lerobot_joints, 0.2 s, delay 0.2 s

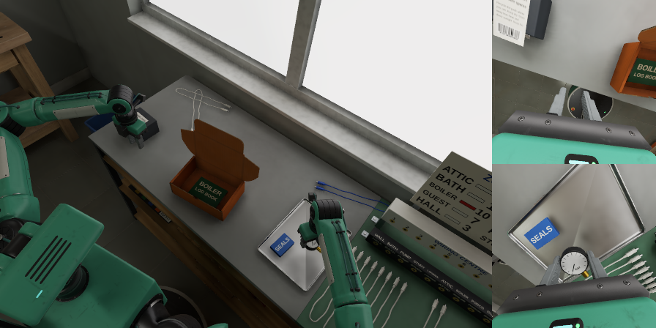R joints 108 71 -106 105 96 -89 -15, 536 -439 891, 0 0 -100, 74 -67 0, 51. L joints 110 54 -95 109 104 -97 52, 534 270 983, -1 0 -100, -5 -100 0, 32. Torso joints 505. Base. Camera 46 -413 1888, 54 26 -80, 47 -88 4
{"right_j1.pos": 107.8, "right_j2.pos": 71.2, "right_j3.pos": -106.2, "right_j4.pos": 105.1, "right_j5.pos": 95.5, "right_j6.pos": -89.2, "right_j7.pos": -14.7, "right_grip.pos": 46, "left_j1.pos": 109.5, "left_j2.pos": 54.0, "left_j3.pos": -95.1, "left_j4.pos": 109.1, "left_j5.pos": 104.5, "left_j6.pos": -96.5, "left_j7.pos": 52.3, "left_grip.pos": 29, "t1.pos": 504.6, "forward.pos": 0.0, "left.pos": 0.0, "turn_left.pos": 0.0}

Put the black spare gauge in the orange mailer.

{"right_j1.pos": 107.5, "right_j2.pos": 63.0, "right_j3.pos": -104.0, "right_j4.pos": 111.2, "right_j5.pos": 97.8, "right_j6.pos": -88.9, "right_j7.pos": 10.8, "right_grip.pos": 41, "left_j1.pos": 109.2, "left_j2.pos": 54.1, "left_j3.pos": -95.3, "left_j4.pos": 109.3, "left_j5.pos": 104.1, "left_j6.pos": -96.1, "left_j7.pos": 52.3, "left_grip.pos": 29, "t1.pos": 508.6, "forward.pos": 0.0, "left.pos": 0.0, "turn_left.pos": 0.0}
